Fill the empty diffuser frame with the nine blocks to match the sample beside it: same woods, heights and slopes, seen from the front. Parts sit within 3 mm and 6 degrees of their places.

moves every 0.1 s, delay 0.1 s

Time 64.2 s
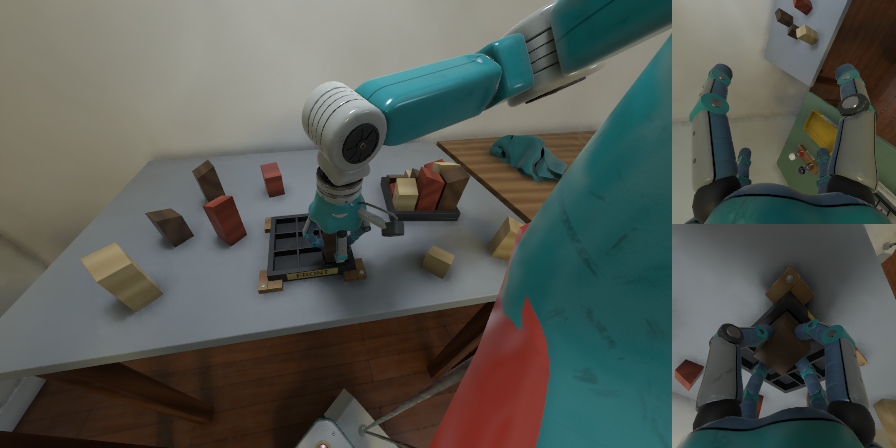C543 R498574315496599516401499483035t500475622i525500622m500524622r475500622e565509336 L396489186490552585592537488126t500573623i573500623m500427623r427500623e430522115 E454543

R501503500i463499474m503465478r535499478
Ri463499474m503465478r535499479
Ri463499474m503465478r535499478
R500499500i463499474m503465478r535499478
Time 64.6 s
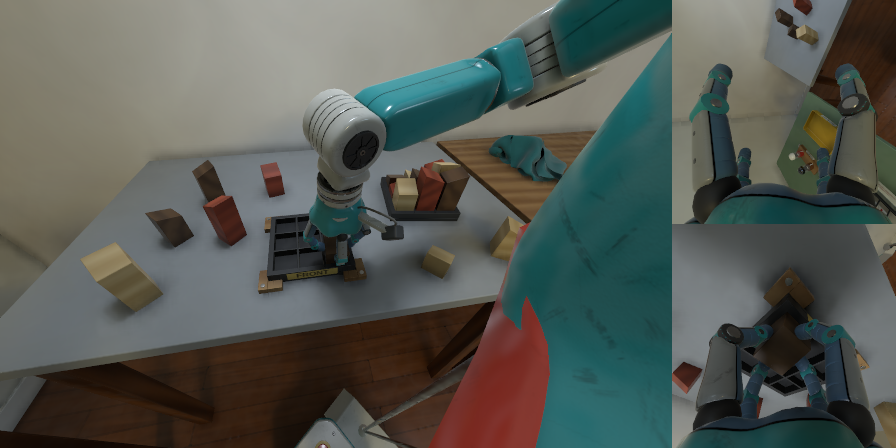C543 R498575315497599516401499483035t500475622i525500622m500524622r475500622e565509335 L396489186490552585592537488126t500573623i573500623m500427623r427500623e430522115 E454543

R500501500i463499474m503465478r535499478
R500502500i463499474m503465478r535499478
R500502501i463499474m503465478r535499479
R500502501i463499474m503465478r535499479
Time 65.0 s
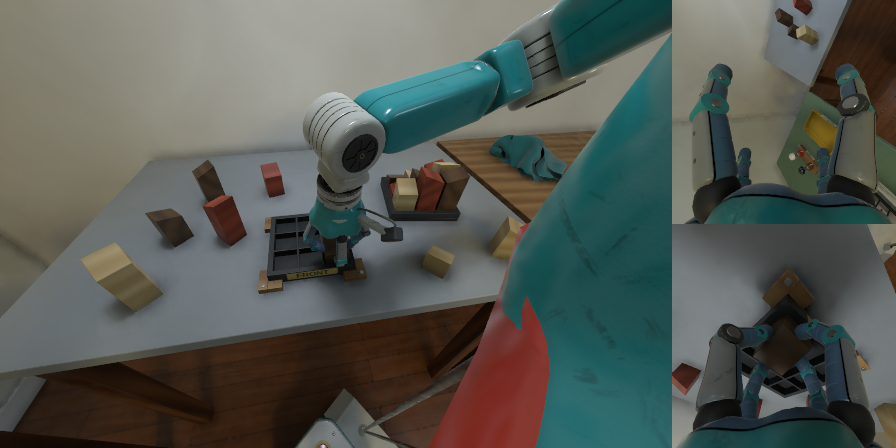C543 R498576315496599516401499483035t500475622i525500622m500524622r475500622e565510335 L396489186490552585592537488126t500573623i573500623m500427623r427500623e430522115 E454543

R500502500i463499474m503465478r535499479
R500502500i463499474m503465478r535499478
R500502501i463499474m503465478r535499478
R500502501i463499474m503465478r535499479
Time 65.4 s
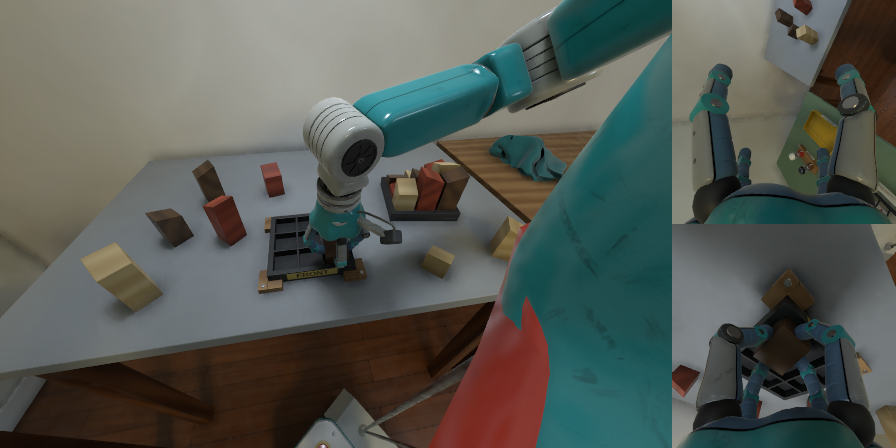C543 R498577315497599516401499483035t500475622i525500622m500524622r475500622e565510335 L396489186490552585592537488126t500573623i573500623m500427623r427500623e430522115 E454543

R500502500i463499474m503465478r535499479
Ri463499474m503465478r535499479
Ri463499474m503465478r535499479
R501502501500500500500i463499474m503465478r535499479
R500501501i463499474m503465478r535499479
R501500500i463499474m503465478r535499479
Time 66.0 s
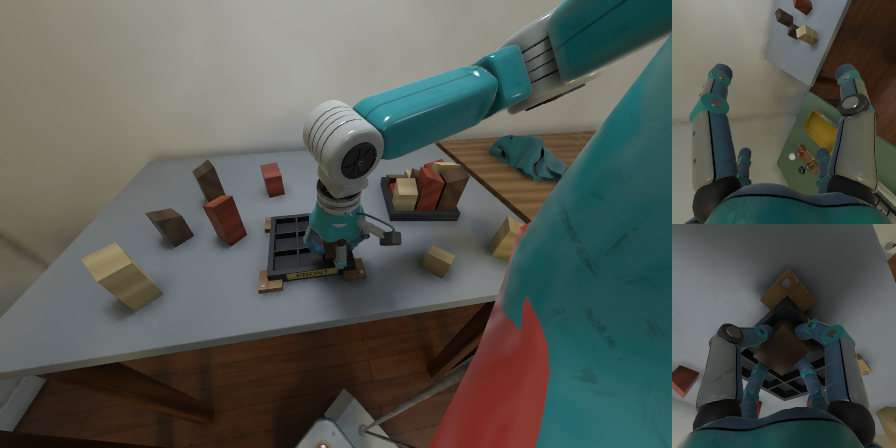C543 R498578315497599517401499483035t500476622i525500622m500524622r475500622e564511335 L396489186490552585592537488126t500573623i573500623m500427623r427500623e430522115 E454543

Ri463499474m503465478r535499479
R501501500i463499474m503465478r535499479
R501502500i463499474m503465478r535499479
Ri463499474m503465478r535499479
R501503499i463499474m503465478r535499479
R501502500i463499474m503465478r535499479
R501501499i463499474m503465478r535499479
Ri463499474m503465478r535499479
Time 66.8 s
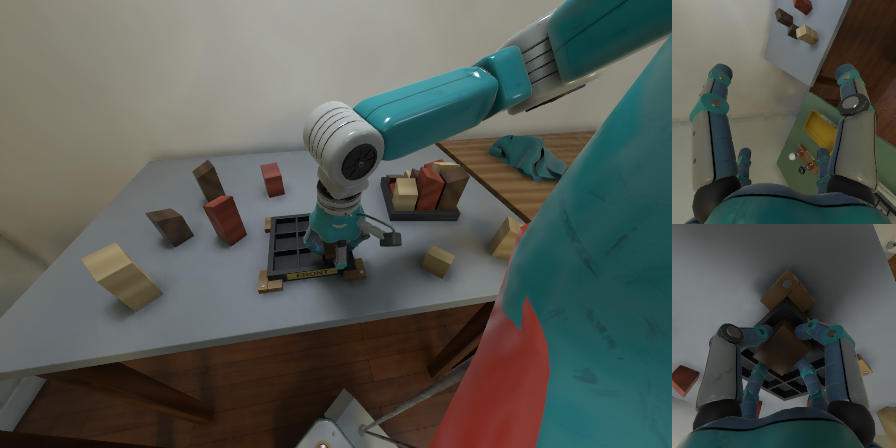C543 R498578315497598517401499483035t500476622i525500622m500524622r475500622e565511335 L396489186490552585592537488126t500573623i573500623m500427623r427500623e430522115 E454543

Ri463499474m503465478r535499479
Ri463499474m503465478r535499479
R501502499i463499474m503465478r535499479
R501503499i463499474m503465478r535499479
R500502499i463499474m503465478r535499479
R499501499i463499474m503465478r535499479
R500501500i463499474m503465478r535499479
R500500500i463499474m503465478r535499479
